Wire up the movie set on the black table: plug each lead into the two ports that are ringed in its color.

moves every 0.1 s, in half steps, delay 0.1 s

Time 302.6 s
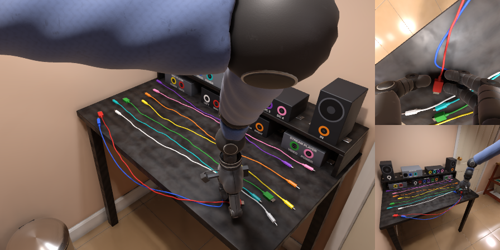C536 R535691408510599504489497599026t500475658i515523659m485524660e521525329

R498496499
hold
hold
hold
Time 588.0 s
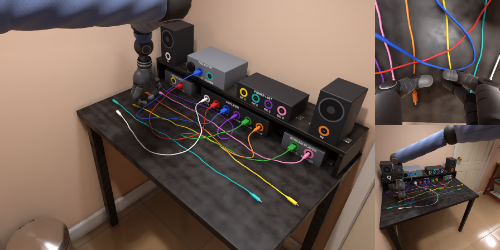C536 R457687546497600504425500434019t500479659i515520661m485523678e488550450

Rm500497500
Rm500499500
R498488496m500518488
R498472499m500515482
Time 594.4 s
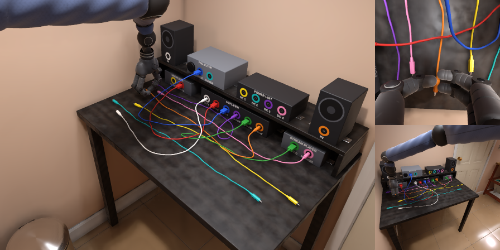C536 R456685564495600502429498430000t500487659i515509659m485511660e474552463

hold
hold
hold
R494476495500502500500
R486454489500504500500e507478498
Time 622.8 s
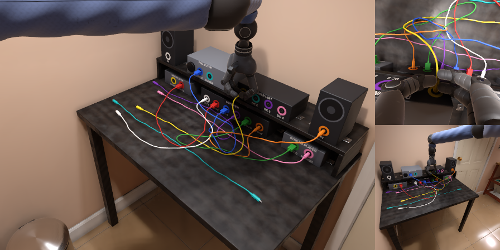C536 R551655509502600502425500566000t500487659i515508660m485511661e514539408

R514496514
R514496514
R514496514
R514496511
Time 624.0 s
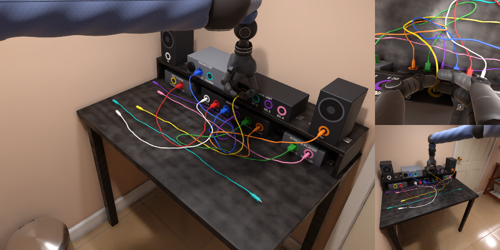C536 R551655509502600502425500566000t500487659i515508660m485511661e515539407

R497494498
hold
hold
hold
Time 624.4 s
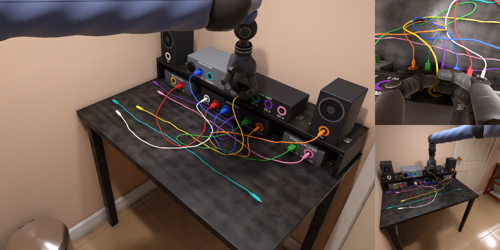C536 R551655509502600503425500566000t500487659i515508661m485511661e515538406

hold
Rt500519486i500486490m500484489
Rt500505494i500499496m500497495
R498496496t500494499i500510499m500507498
Rt500491500i500511500m500509499
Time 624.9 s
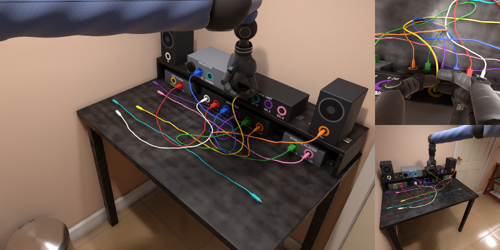C536 R551655509502600503425500566002t500486658i515510660m485512660e515538406

Rt500491501i500510501m500509501
Rt500496501i500505501m500504501
Ri500501500
R497494498t500501500m500499500
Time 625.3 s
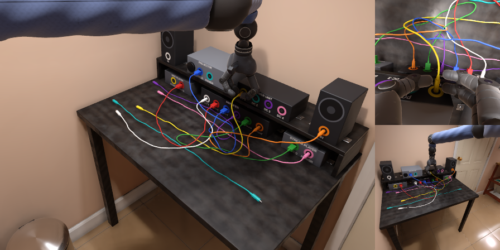C536 R551655509502600503425500566020t500478659i515520660m485520660e515538406

R491478495
R482462494500496500500
R457452494500488500500
R426450500500478500500
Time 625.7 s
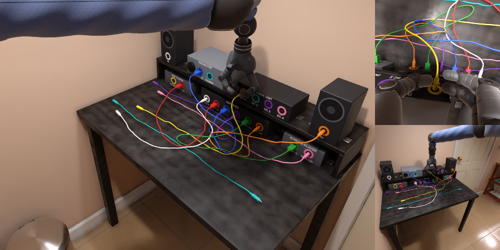C536 R549651508502600503424500565018t500479659i515520660m485520660e516537404

R412462512500470500500
R406476525500466500500
R410488536500464500500
R420492544499462502500
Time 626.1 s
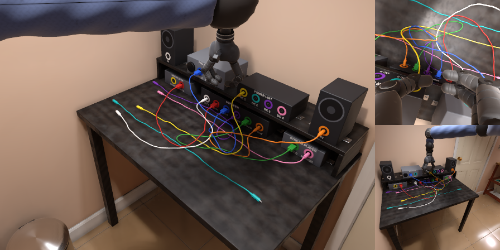C536 R532644511502600504412500548018t500479659i515520660m485519660e517535402

R426494549500462503500
R428494553502462501500
R429494554500462500500e473508563
R431494555500464500500e470504563
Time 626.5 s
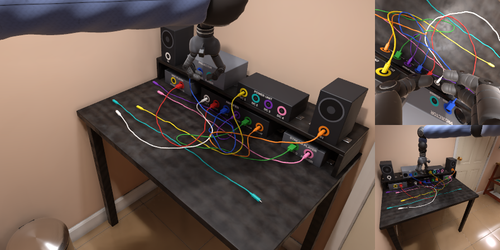C536 R513643523501600504401500517018t500479659i515520660m485519660e512537414

R433496556502464501500
R434496558502462501500
R437496557501462498500
R437496557501464498500e461500569
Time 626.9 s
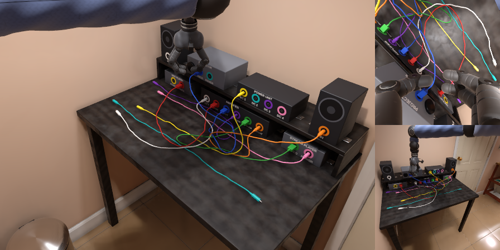C536 R499643537499600505401499488018t500479659i515520660m485519660e505538427

R436498559500464500500e455482569
R436496562502464501500e452468577
R438504563503464500500e448470579
R442518564503462500500
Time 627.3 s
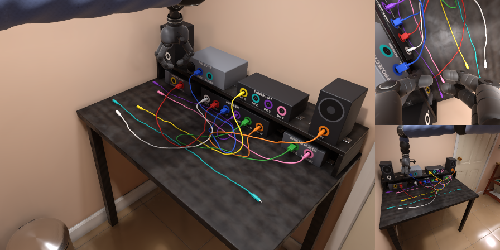C536 R485643551497600505408499461018t500479659i515520660m485519660e495532442

R447542560501464498500
R454564558500468500500
R459580555502472501500
R466586547503476500500
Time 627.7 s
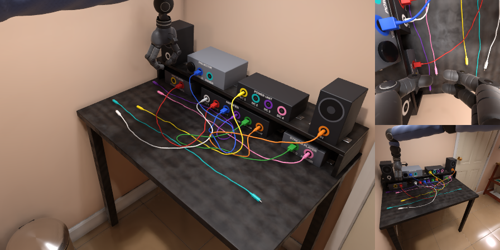C536 R474655565496600503421499438018t500479659i515520660m485519660e481538458

R473584537504480498500
R479574529503484500500
R488554516
R495534503503496500500
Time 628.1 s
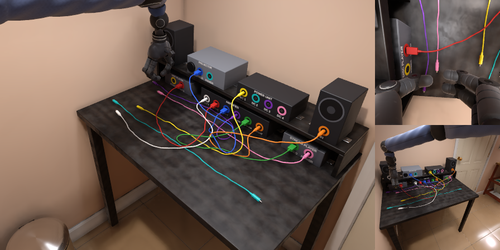C536 R469671573495600503430499428018t500479659i515520660m485519660e471545466

R500516497
hold
R498496496
hold
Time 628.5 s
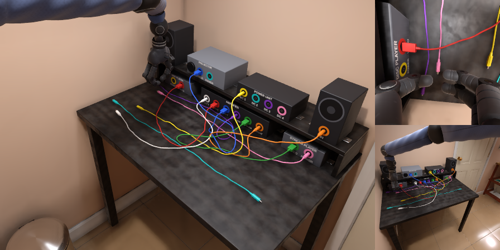C536 R469677574495600504432500427018t500479659i515520660m485519660e469549467

hold
R502510491500502497500
R510526485
R513540480501502498500
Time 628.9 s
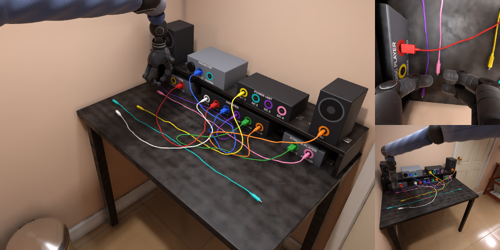C536 R469679573496600504431500428018t500479659i515520660m485519660e469549467

R515546481
R510542485501502498500
R502532491
R498520496501500498500
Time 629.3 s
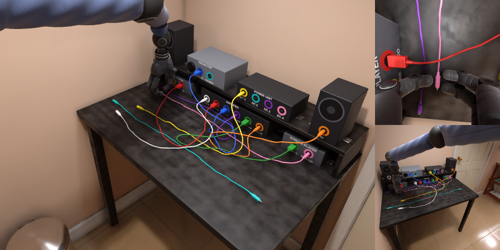C536 R472689570497600505430501428018t500479659i515520660m485519660e469555466

R498514496
hold
Ri500500501
R500500497
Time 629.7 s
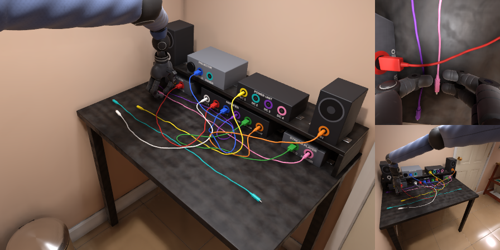C536 R472692570498600505430502428018t500479659i515520659m485519660e468557466

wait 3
Ri500500502
hold
hold
Rt500505500i500496501m500495500
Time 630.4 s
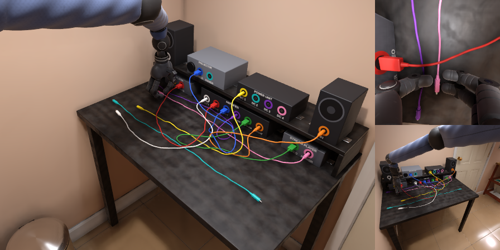C536 R472692570498600505430502428018t500479659i515519660m485519660e468557466

hold
Ri500496501m500495500
Rt500504500i500496501m500495500
Ri500496501m500495500
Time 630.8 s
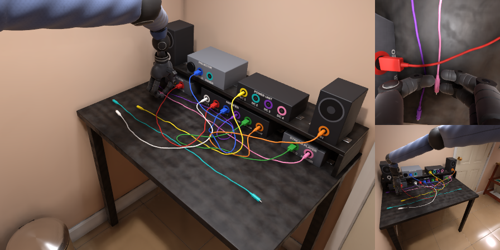C536 R472692570498600505430502428008t500484659i515515659m485514660e468557466

Rt500499500i500496501m500500501
Ri500496501m500501500
Ri500495501
hold
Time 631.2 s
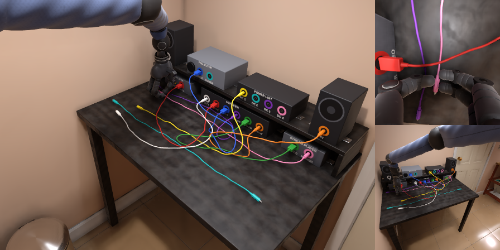C536 R472692570498600505430502428006t500483659i515510660m485514660e468557466

Ri500495501
Rt500501500i500500501m500499500
Rt500510495i500494496m500492496
Rt500519489i500487492m500485492
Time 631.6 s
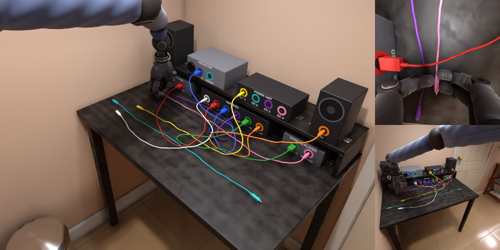C536 R472692570498600505430502428004t500484658i515508659m485513660e468557466

Rt500524484i500482488m500480488
R498494496t500522485i500482489
R498488496m500482489
R498478496t500522485i500482489m500481489
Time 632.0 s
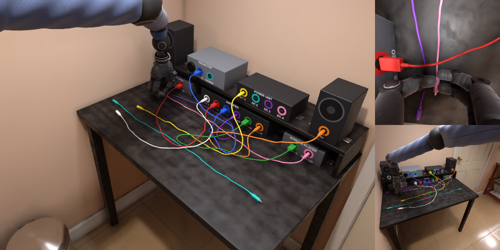C536 R473691570498600505430502428001t500486658i515508659m485511659e469556466

R497468498t500521485i500482489m500482489
R497466498t500519488i500484491m500484491
R498470496t500517489i500486492m500486492
R498478496
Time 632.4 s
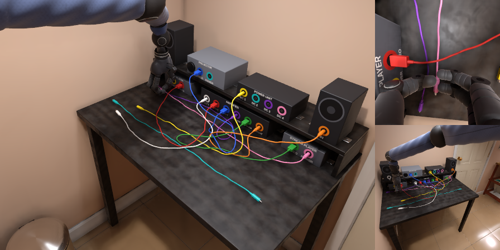C536 R472686570498600505430502428001t500486658i515508660m485511660e471554465

Ri500485491m500485492
hold
hold
hold
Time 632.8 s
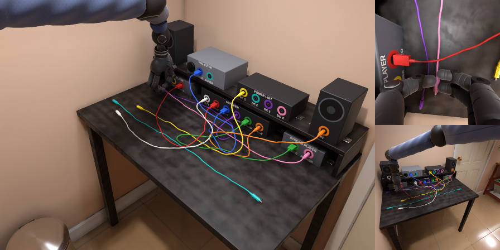C536 R472685570498600505430502428001t500486658i515508660m485511660e471553464

hold
hold
R500496497
hold
hold
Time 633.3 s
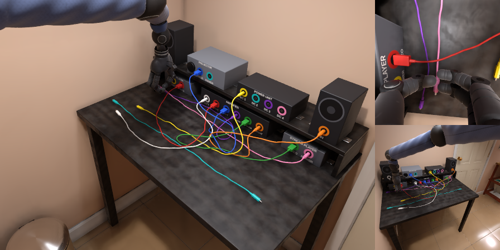C536 R473685570498600505430502428001t500486658i515508660m485511660e471553464

hold
R491476493500502500500
R480458489500504500500
R456448481500508503500t500518488i500484491m500484491
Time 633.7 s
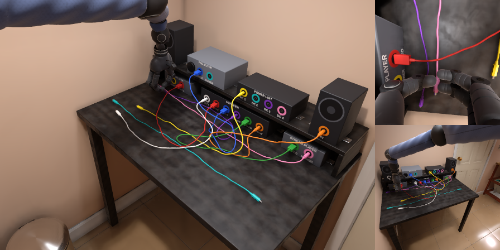C536 R471680569498600505429502429001t500486658i515508660m485511660e474550463

R431448471499514504500t500517489i500485491m500485492
R419448464499518504500t500518488i500484490m500484491
R414452457499520504500t500521486i500482489m500482490e525486479
R419458441501524506500t500523484i500481487m500481488e535488469
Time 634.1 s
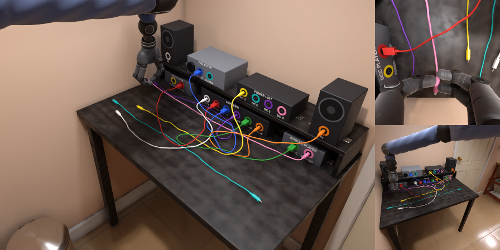C536 R455670562496600506421500439001t500486659i515508660m485511660e482545456

R430464424501528506500t500524483i500480487m500480487
R448470411499530504500m500479487
R466478402498530503500
R482486397499530502500
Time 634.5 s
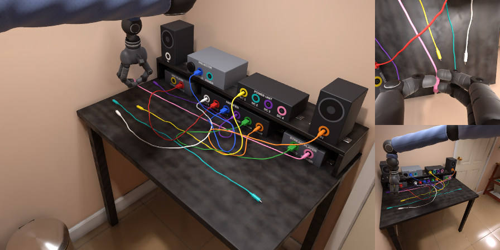C536 R444664543495600508409499458000t500486659i515507661m485511661e494544443

R496492392499532502500
R510492391499532502500e550488427
R524490392499532502500
R539488399499532502500
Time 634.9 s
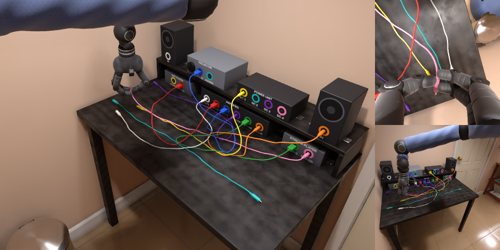C536 R445663523497600509403499478000t500486659i515507661m485511661e502542431

R550488404498532503500
R559488409499532502500
R565486414499532502500
R570482421497530500500t500523483m500480487
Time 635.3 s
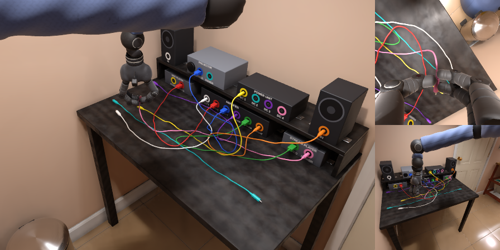C536 R459660500499600510400498505000t500486659i515507661m485511661e515538405

R574480426497528500500t500520486i500483489m500483489
R577478431498526499500t500519487i500484490m500484490
R582476435498526499500t500518488i500485491m500485491
R584472442498524499500
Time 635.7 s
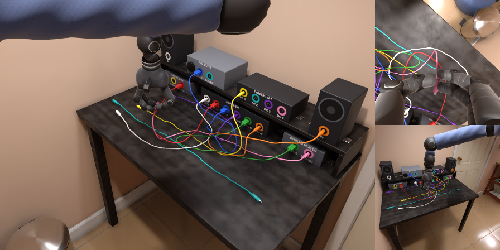C536 R477656485501600509403499526000t500486659i515507661m485511661e521533386

R588468447498522499500
R589468448497522500500
R590468451497522500500
R592470455498520499500e507488439
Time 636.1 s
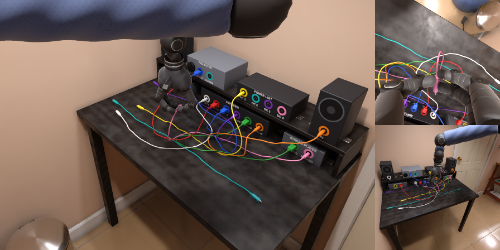C536 R497650474502600507409499542000t500486659i515507661m485511661e523528369

R595472460498520499500e504494447
R597476467498520499500
R599478474498518499500
R600482480500516497500t500519487i500484490m500484490
